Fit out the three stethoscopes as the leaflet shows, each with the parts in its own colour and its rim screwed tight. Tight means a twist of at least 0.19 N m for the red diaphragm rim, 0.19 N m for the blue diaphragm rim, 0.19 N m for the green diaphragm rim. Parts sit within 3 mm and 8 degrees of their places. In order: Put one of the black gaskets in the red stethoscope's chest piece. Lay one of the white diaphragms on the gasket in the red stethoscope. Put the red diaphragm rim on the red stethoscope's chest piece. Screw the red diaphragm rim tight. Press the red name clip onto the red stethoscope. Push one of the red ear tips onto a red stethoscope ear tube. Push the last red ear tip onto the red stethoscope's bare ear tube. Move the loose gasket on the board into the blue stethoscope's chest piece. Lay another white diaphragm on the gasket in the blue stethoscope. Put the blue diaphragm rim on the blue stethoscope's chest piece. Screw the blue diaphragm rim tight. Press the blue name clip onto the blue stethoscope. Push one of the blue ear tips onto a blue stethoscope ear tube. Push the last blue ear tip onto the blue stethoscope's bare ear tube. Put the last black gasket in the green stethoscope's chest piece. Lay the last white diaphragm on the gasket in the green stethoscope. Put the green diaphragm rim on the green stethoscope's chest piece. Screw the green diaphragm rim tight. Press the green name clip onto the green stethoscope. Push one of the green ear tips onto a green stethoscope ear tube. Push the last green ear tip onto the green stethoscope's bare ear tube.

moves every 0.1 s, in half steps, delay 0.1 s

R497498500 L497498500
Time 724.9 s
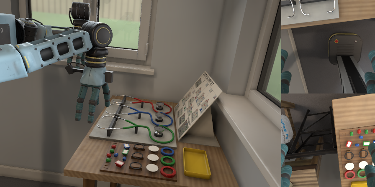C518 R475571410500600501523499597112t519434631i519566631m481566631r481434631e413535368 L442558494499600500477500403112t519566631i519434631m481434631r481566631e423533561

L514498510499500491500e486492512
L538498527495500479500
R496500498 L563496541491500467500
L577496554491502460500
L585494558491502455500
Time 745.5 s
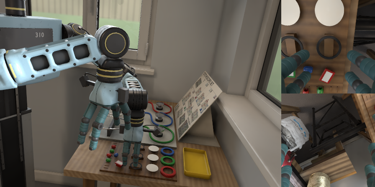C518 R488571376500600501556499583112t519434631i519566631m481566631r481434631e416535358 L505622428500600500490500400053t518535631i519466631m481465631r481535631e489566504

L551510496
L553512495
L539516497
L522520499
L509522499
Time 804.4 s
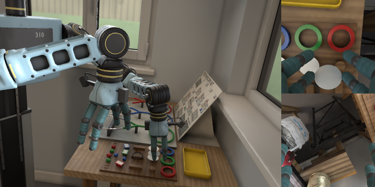C518 R488571376500600501556499583112t519434631i519566631m481566631r481434631e416535358 L531616434515599498490499400040t519528631i519472631m481472631r481529631e488567503

L506472637501500494500
L507482642501500494500
L506486645
L505488646501500494500
L503490647501500494500e461444622
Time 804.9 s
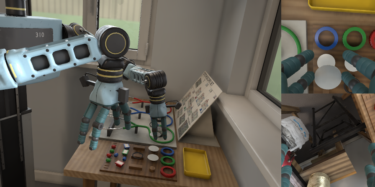C518 R488571376500600501556499583112t519434631i519566631m481566631r481434631e416535358 L533611461519598497490499400040t519528631i519472631m481472631r481528631e486563528

L503490647501500494500
L506490647501500494500
L508490648
L507492646501500494500r500497499
L508492644m500503499
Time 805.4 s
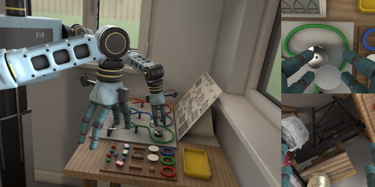C518 R488571377500600501556499583112t519434631i519566631m481566631r481434631e416536358 L535610490523597497490499400040t519528631i519472631m481472631r481528631e478547552

L505490643501502494500
L505490643501502494500
L509490645500500490500
L513494647500498486500m500503500
L518496648500498483500
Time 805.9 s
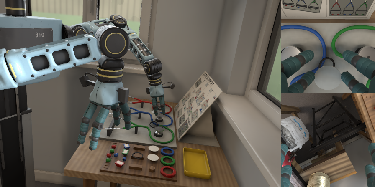C518 R488571376500600501556499583112t519434631i519566631m481566631r481434631e416536358 L537609517527596497489500401040t519528631i519472631m481472631r481528631e471515560

L520500647499498481500
L522504646498500480500
L519506645499500478500r500497500
L517504647499500478500
L516504648501498477500r500498500
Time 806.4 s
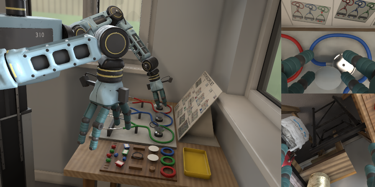C518 R488571376500600501556499583112t519434631i519566631m481566631r481434631e416536358 L542610546539592495490499401040t519528631i519472631m481472631r481528631e465505560

L515512643501500480500
L515522633501500480500
L513530608501500484500
L510532581501500487500
L504524548
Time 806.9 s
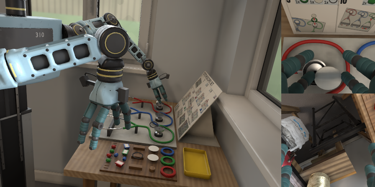C518 R488571377500600501556499583112t519434631i519566631m481566631r481434631e416536358 L546613572550586494490499400040t519528631i519472631m481472631r481528631e458514566

hold
hold
Lr500498500
hold
Lm500502499
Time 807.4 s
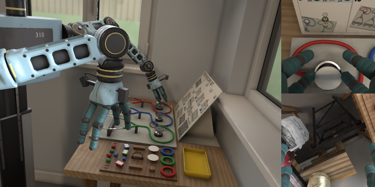C518 R488571376500600501556499583112t519434631i519566631m481566631r481434631e416536358 L547616576552585495490500400040t519528631i519472631m481472631r481528631e458519568

hold
hold
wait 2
L498498497m500501500
hold
hold
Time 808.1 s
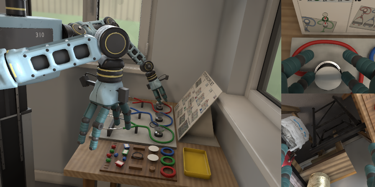C518 R488571376500600501556499583112t519434631i519566631m481566631r481434631e416536358 L547616576552585495490500400040t519528631i519472631m481472631r481528631e458519567

hold
hold
L497500500
L497502500m500502500
Lr500498499
hold
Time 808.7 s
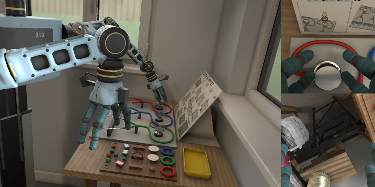C518 R488571376500600501556499583112t519434631i519566631m481566631r481434631e416536358 L547616576552585495490500400040t519528631i519472631m481472631r481528631e458519567

L497500500
Lm500502500
hold
Lr500498500
Lm500502500
